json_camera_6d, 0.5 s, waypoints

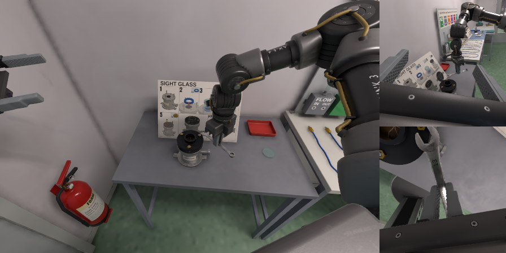R 110 60 624, 0 73 68, 77 -43 47, 12. L -340 -109 350, 94 -26 22, 33 85 -41, 110. Base. Camera 635, 0 -73 -68
{"right": {"position": [0.110, 0.060, 0.624], "rotation": [-0.632, -0.527, 0.567, 0.775, -0.428, 0.466], "gripper": 0.012}, "left": {"position": [-0.340, -0.109, 0.350], "rotation": [0.084, -0.456, -0.886, 0.329, 0.852, -0.408], "gripper": 0.110}, "base": [0.000, 0.000, 0.000]}

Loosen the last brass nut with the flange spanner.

{"right": {"position": [0.108, 0.077, 0.641], "rotation": [-0.635, -0.529, 0.563, 0.772, -0.436, 0.462], "gripper": 0.000}, "left": {"position": [-0.341, -0.108, 0.350], "rotation": [0.083, -0.456, -0.886, 0.329, 0.852, -0.407], "gripper": 0.110}, "base": [0.000, 0.000, 0.000]}
